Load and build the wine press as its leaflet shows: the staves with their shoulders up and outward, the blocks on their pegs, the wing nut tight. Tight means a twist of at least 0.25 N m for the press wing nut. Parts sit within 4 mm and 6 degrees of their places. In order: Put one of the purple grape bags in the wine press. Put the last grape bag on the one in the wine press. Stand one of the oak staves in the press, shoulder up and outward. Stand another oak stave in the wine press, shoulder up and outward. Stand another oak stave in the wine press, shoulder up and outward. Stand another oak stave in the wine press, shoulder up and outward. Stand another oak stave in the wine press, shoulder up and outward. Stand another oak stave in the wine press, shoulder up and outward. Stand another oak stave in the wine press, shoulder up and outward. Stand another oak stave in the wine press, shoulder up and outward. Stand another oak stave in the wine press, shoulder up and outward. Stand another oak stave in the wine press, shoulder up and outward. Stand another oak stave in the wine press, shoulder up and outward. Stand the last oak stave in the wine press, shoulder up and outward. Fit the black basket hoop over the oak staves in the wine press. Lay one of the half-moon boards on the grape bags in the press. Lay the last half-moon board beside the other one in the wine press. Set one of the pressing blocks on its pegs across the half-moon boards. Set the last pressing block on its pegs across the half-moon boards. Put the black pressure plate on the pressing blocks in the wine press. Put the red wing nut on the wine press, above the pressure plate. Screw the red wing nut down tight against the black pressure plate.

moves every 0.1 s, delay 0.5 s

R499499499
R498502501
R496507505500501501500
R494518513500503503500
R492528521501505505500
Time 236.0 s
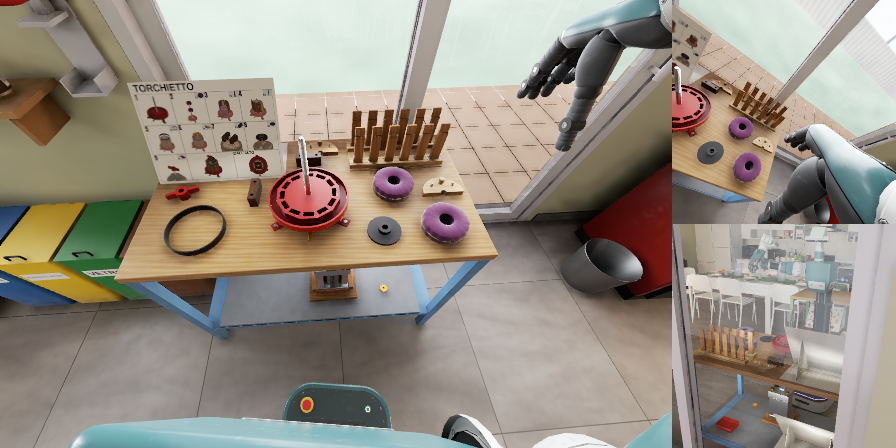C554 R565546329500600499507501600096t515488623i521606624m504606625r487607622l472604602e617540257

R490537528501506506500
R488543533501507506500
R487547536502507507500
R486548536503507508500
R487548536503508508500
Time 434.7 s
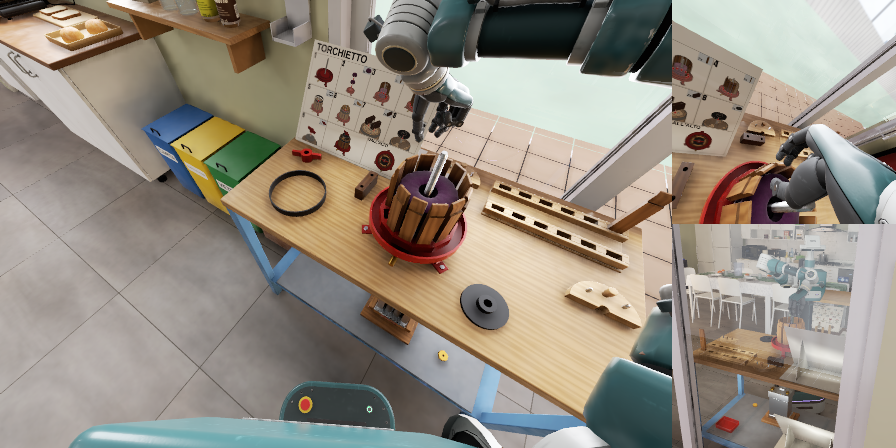C554 R546577361504600501586496550024t515527624i524567625m506567625r490540566l478539560e581515294

R560507490500494500500e529518460
R560507490500494501500e525520462
R560507490500494501500e522521462
R560507491500494500500e518520465
R560507491500493500500e514520469
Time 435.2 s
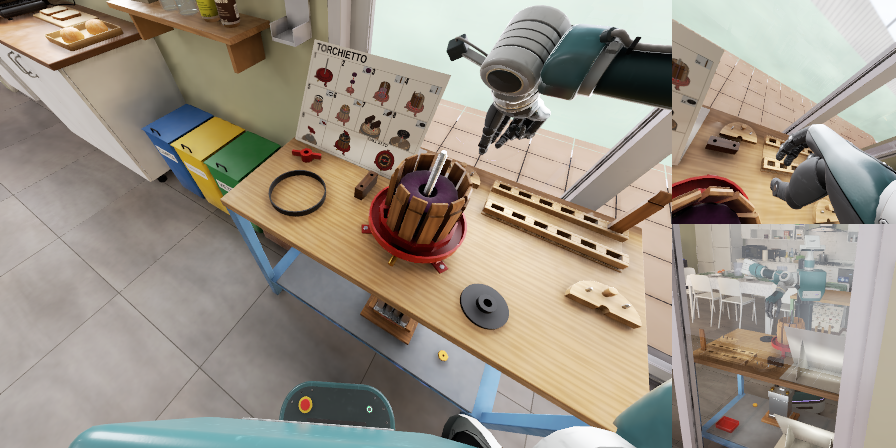C554 R578581357503600501580497559024t515527624i524567625m506567625r490540566l478539560e604524276

R560507491500493500500e511518472
R560507490500494500500
R559507490500494500500
R560507490500494500500
R560507490500494500500
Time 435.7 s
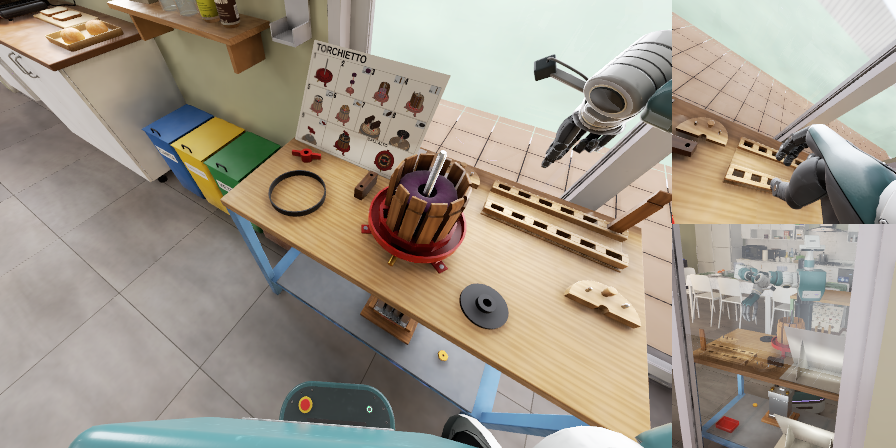C554 R609585352501600501573498568024t515527624i524567625m506567625r490540566l478539560e616534256

R560507490500494500500
R559507490500493500500
R558507491500493500500e497498512
R553507492501494500500e496497519
R544508493501496499500
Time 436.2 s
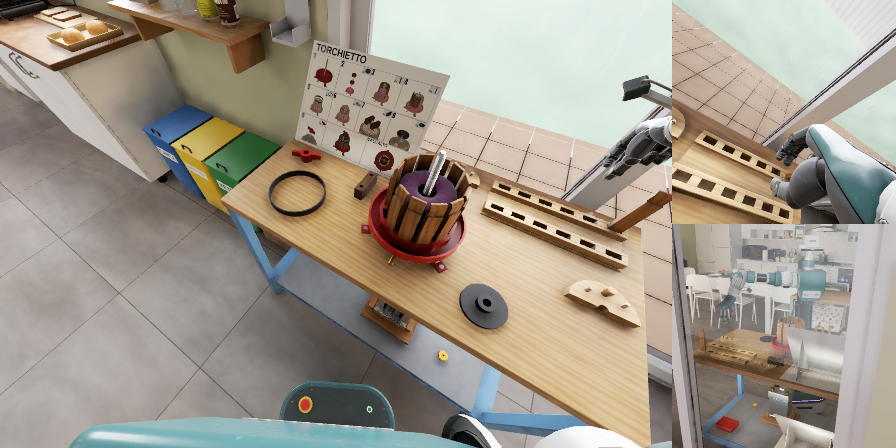C554 R641590348500600500565500576024t515527624i524567625m506567625r490540566l478539560e620542245

R526511494500498499500
R509512497
R500508498
hold
hold
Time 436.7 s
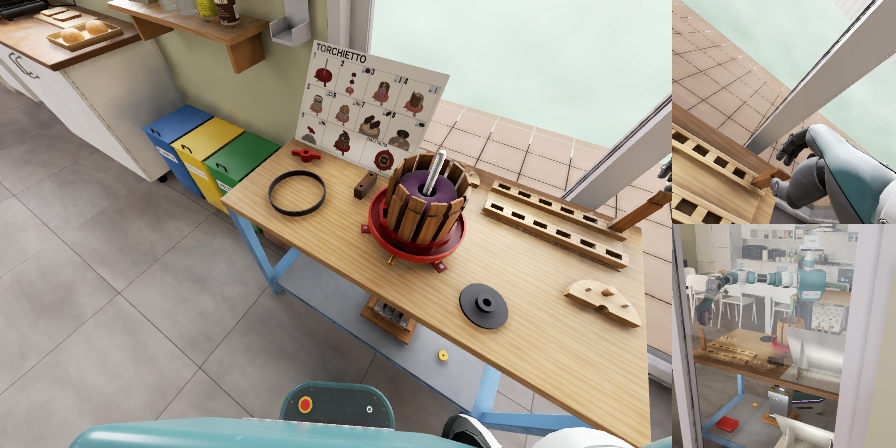C554 R671594343499600500556501583024t515527624i524567625m506567625r490540566l478539560e619542248

hold
hold
hold
R497498498
hold
R497498498
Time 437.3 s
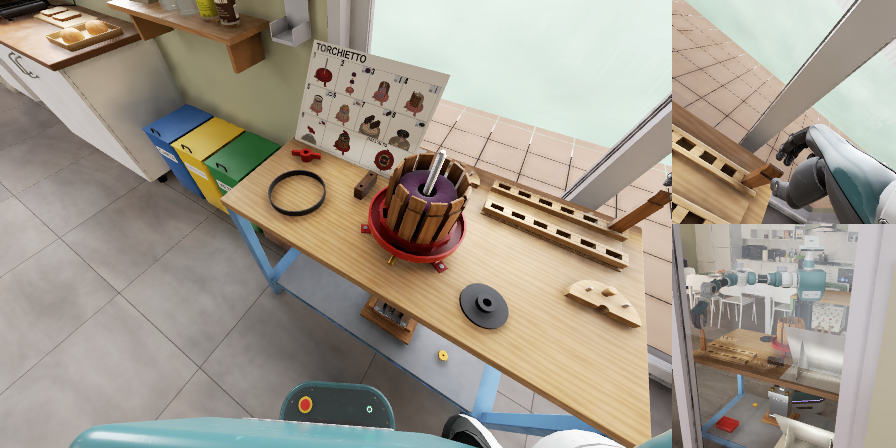C554 R676598342499600500555500584024t515527624i524567625m506567625r490540566l478539560e618544252

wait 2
R499502500t500502500i500497500m500497500
R500507500t500504500i500495500m500495500
R499513501500501500500i500495500m500495500
R499517500t500503500i500494500m500495500
R499515499t500503500i500494500m500495500
R499510498t500503500i500494500m500495500
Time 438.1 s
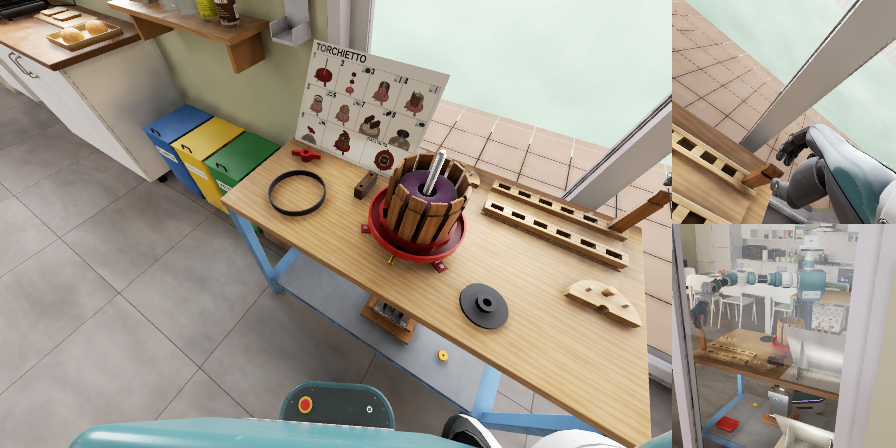C554 R676598342499600500555500584024t515527624i524567625m506567625r490540566l478539560e618544251

R498504498t500503501i500494500m500495500
Rt500503501i500494500m500495500
Rt500499500i500498500m500495500
Rt500504499i499497499m500499499
Rt501510497i499496498m500498498r500500498l500500498
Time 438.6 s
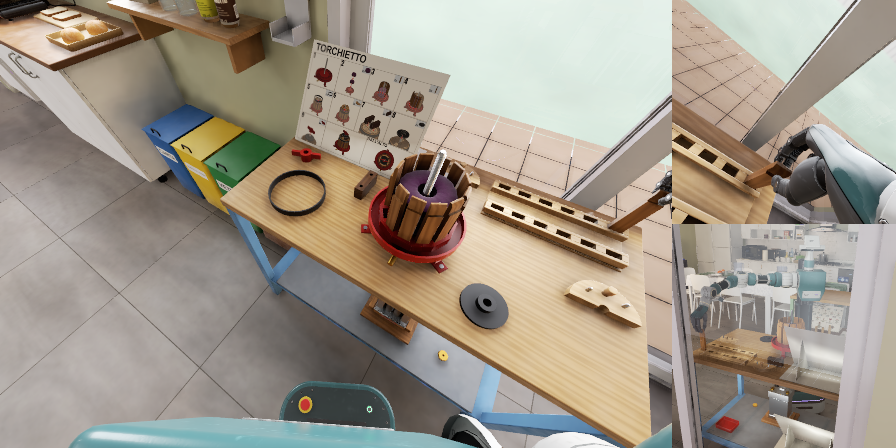C554 R676605343499600500556501583012t515532624i524559626m506560625r490540566l478539560e618545254

Rt501513496i499495498r500500497l501500497
Rm499497498
R497498499i498494498m499495498r500500497l501501497
R498497499r500500497
R498495498l500500498
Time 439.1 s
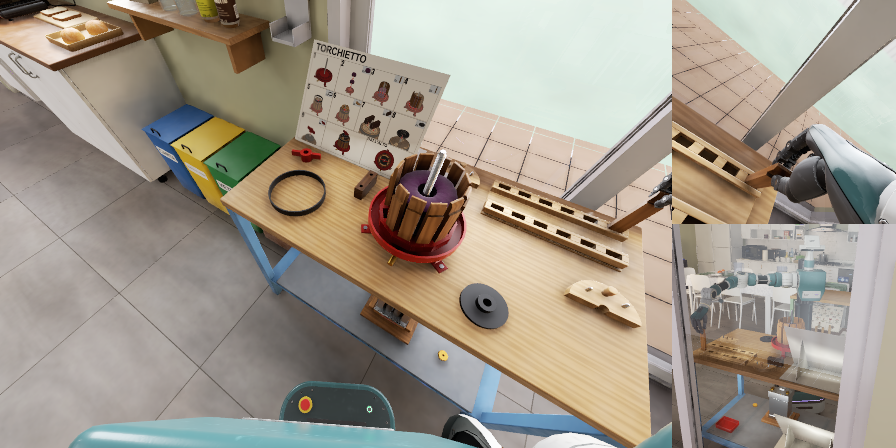C554 R676606343499600500556501583007t515532625i524554626m507554626r490540566l478539560e618546254

R498493498r500500497l500500498
R498489498
R498484499r500501497l500501498
R497475499500501500500
R497465498
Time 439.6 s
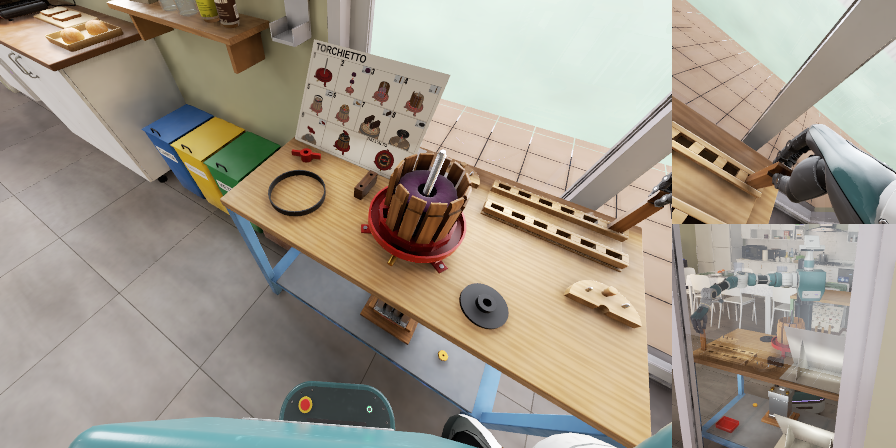C554 R676606343499600500556501583005t515534624i524554626m506555625r491540562l479540555e618546254

R497451498501503499500r499501499l500501498e499484500
R498441498501506498500e498480503
R497435499501507498500e496479506
R497436498500507498500r500501499e494479509
R498437498500508498500e491477512
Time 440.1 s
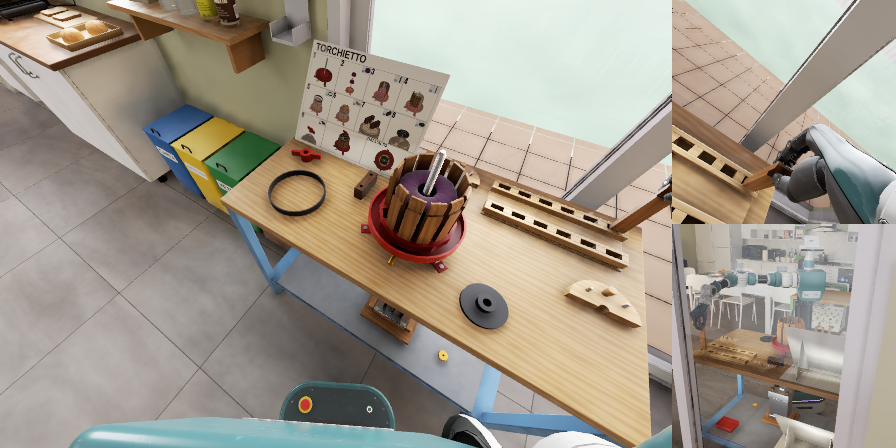C554 R676599343499600500556500583005t515534624i524554626m506554625r491541558l479541553e618544253

R496437498501508498500e490474514
R488438498501508498500
R478442499501509498500
R461456500500509498500
R447473501500509497500
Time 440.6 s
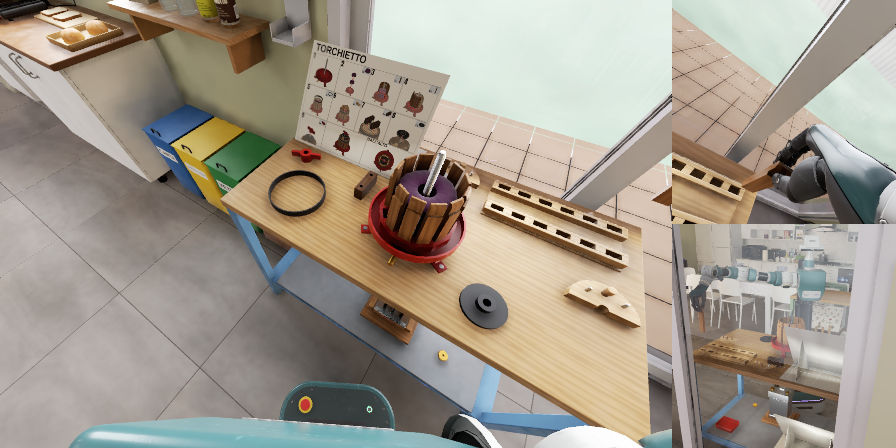C554 R676571343502600501563498577004t515534624i524554626m506554625r490542557l478542551e617535253

R438487501500509497500
R436496502500508498500
R434500502500507499500
R434500502500507499500
R434500502500507499500
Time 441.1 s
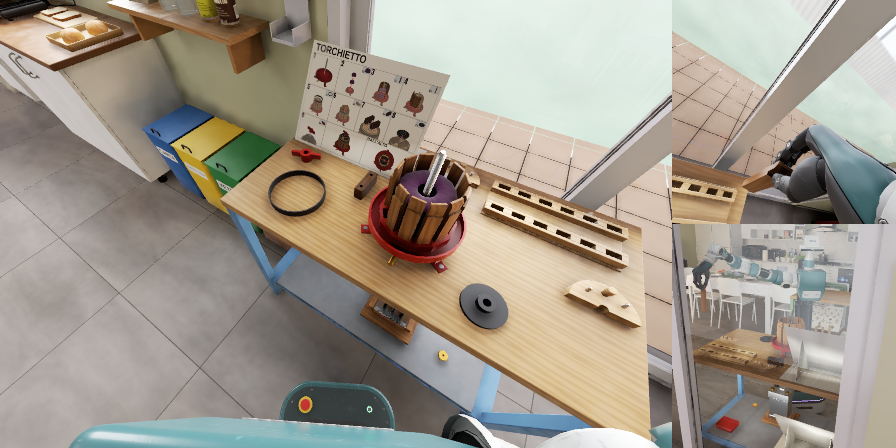C554 R668541343505600503575494566004t515534624i524554626m506554625r490542556l478542551e613523255

R434500503500507499500e491487513
R433501503499507499500e487482517
R433500502499507498500e482476519
R434500502499507498500e479475522
R435499502500507499500e476477525
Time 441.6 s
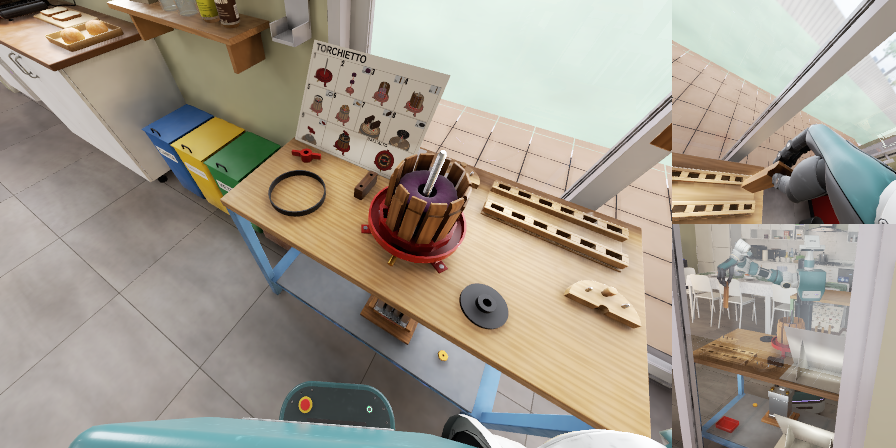C554 R636538345510599502583490555004t515534624i524554626m506555625r490542556l478542551e614522251

R435500502500507499500e473479529
R435500502500507499500e468478530
R434499503499507498500e460473528
R435499502499507498500e452468524
R435499502500508498500e446467521
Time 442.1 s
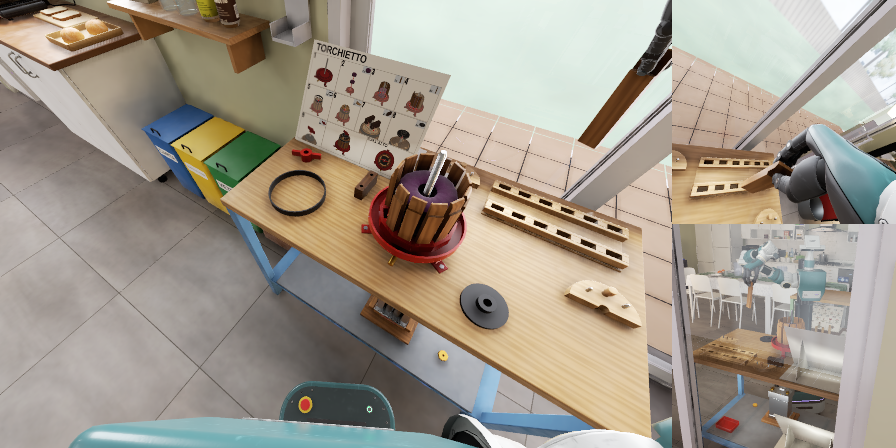C554 R603538346515599501589486543004t515535624i524554626m506555625r490542556l478542551e607512260

R435499501500508499500e445474521
R435499502499507499500e441479520
R436499502499507499500e439485520
R436500502499507498500e435488517
R437506502499508498500e438497518
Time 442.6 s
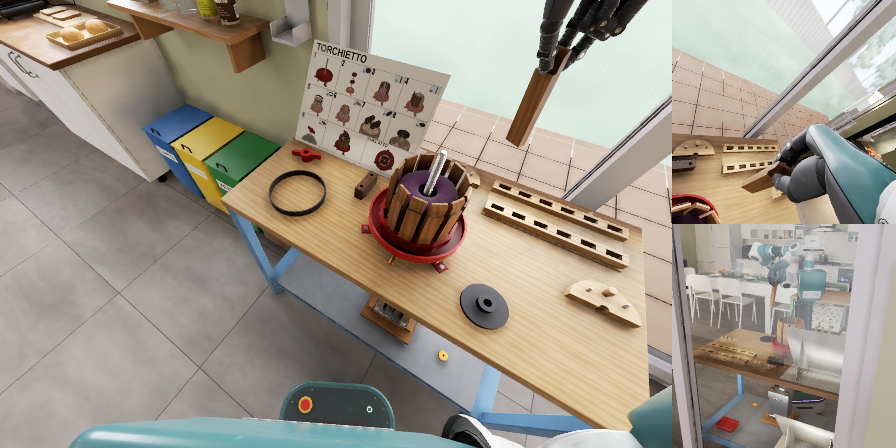C554 R570538348518598498593483531004t515535624i524554626m506555625r490542556l478542551e588498274

R444520502500509498500e446509522
R454535502500509498500
R472550501499509498500
R487558500499508498500
R497563499499507498500
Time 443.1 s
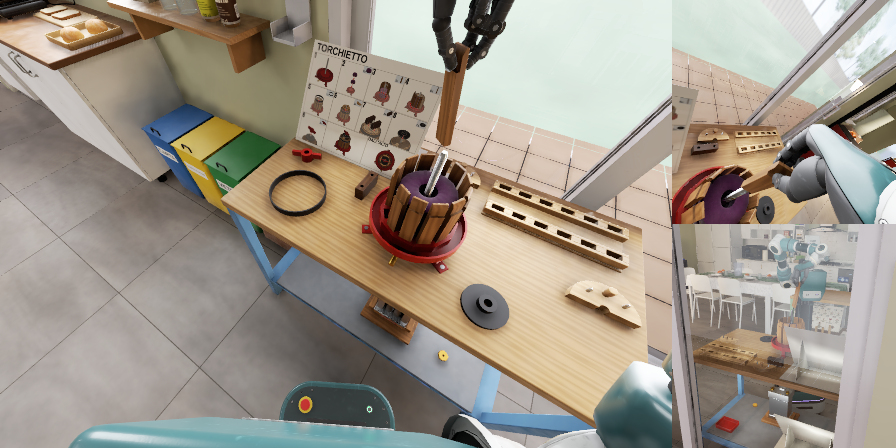C554 R538538350521598495596480518004t515535624i524554626m506555625r490542556l478542551e557487284

R499562498499507498500
R501556498499506499500
R503548499500505499500
R506534499500503500500
R506520498500501500500
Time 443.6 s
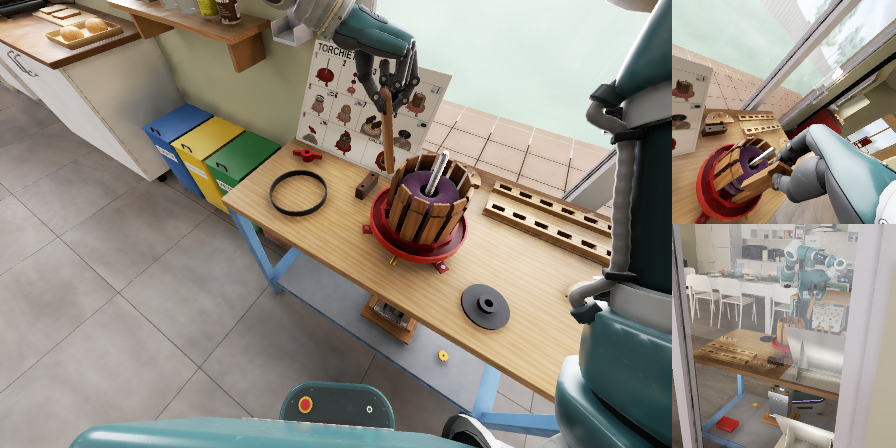C554 R519558351524597490597476503004t515535624i524554626m506555625r490542556l478542551e538497297

R504508498
hold
hold
hold
hold
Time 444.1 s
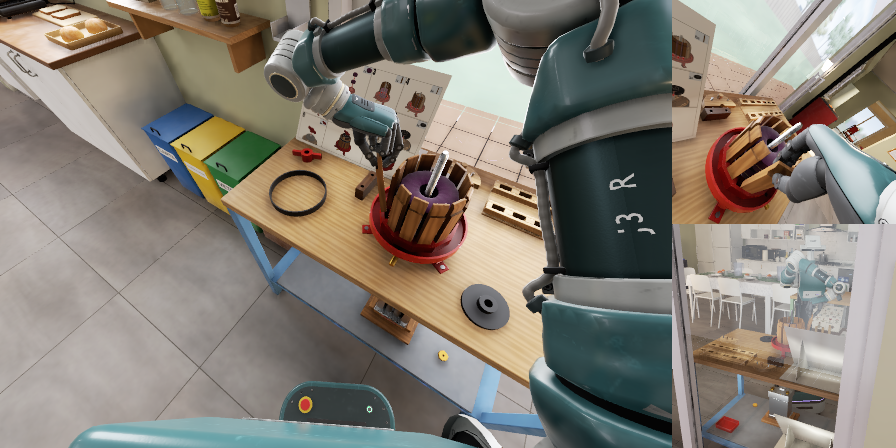C554 R520585350525596486596474494004t515535624i524554626m506555625r490542556l478542551e537511306

R500499499
R501499499
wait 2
Rt500510498r500501500
hold
R499500499
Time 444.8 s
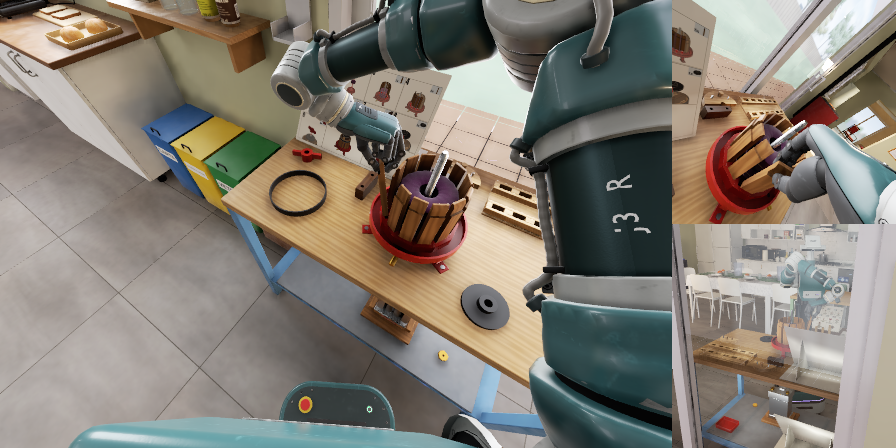C554 R521587350525596487596474494004t515535624i524554626m506555625r490542556l478542551e538512306

R501501499501501499500
R503502498502502499500
R503503497501502499500
R501502498
R500502499
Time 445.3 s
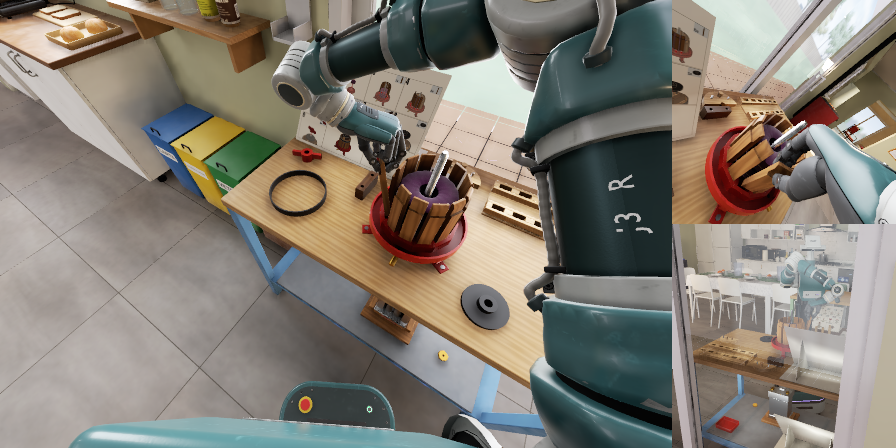C554 R521587350525596487596474494005t514534625i524554626m506555625r490543556l478542551e538511306

R499502499
R499503499
R499502499
R499502499
R499502498
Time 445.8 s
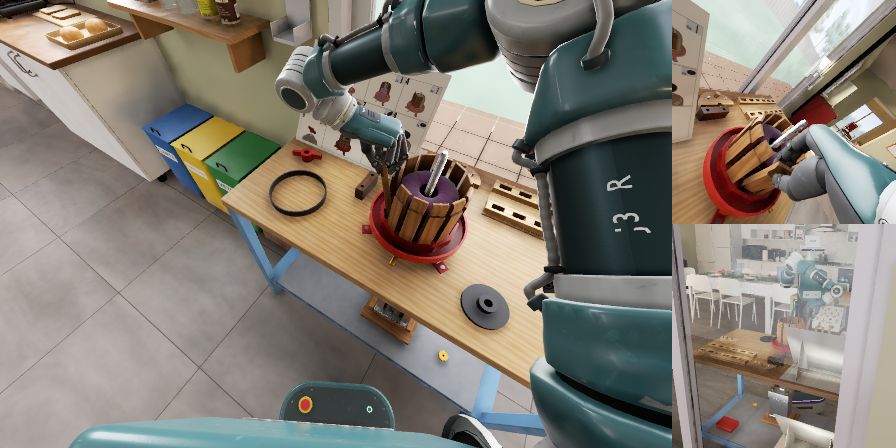C554 R523588350526596487596473492005t514534625i524554626m506555625r490543556l478542551e539512307

R499502498
R499502499
hold
R499499499
Rt502510497
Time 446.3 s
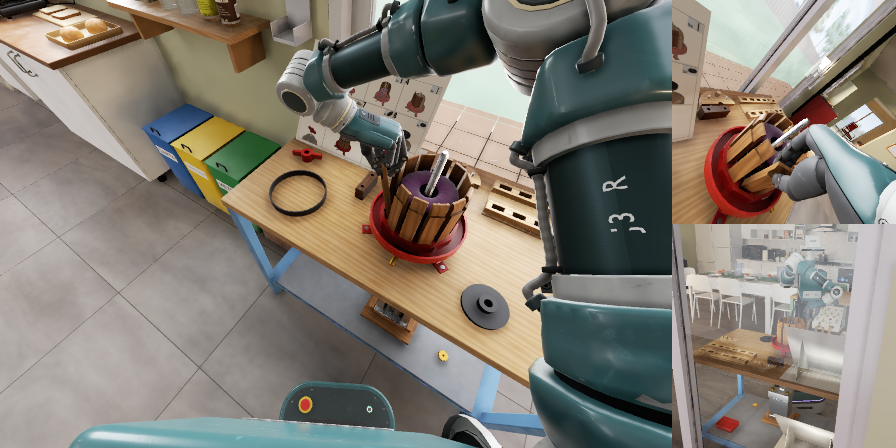C554 R523590350526596487596473492005t514534625i524554626m506555625r490543556l478542551e539513307

hold
hold
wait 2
R498499500
R497498501
R496499503
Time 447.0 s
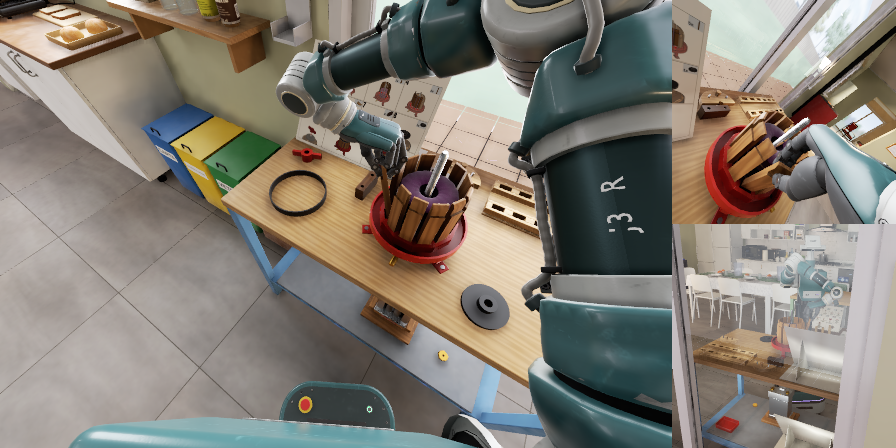C554 R523590350526596487596473492004t515534625i524554626m506555625r490543556l478542551e539513307

R496499504
R497500503501500500500
R500499501502500501500
R505500497503500504500
R509500493504499507500
R511501491505499509500
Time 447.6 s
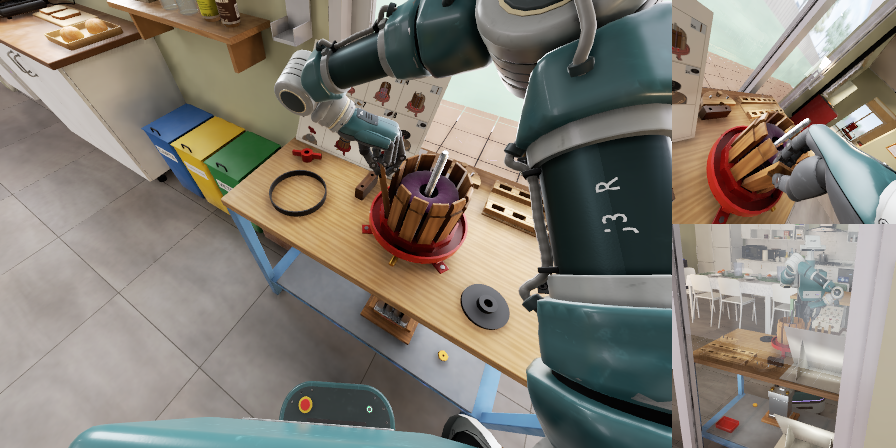C554 R522590351526596487596473492005t515534625i524554626m506555625r490543556l478542551e538513307

R512501490505499509500
R512502491505500508500
R511503491505500508500e529499494
R508504492504500506500
R506503494502500504500
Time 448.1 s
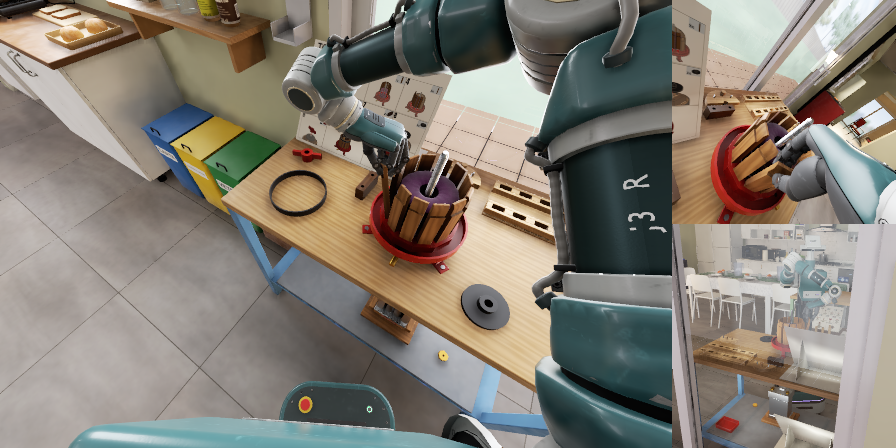C554 R524591350519598492598480491005t515534625i524554626m506555625r490543556l478542551e542512306

R502501496501500502500
hold
hold
hold
R499504500499501500500
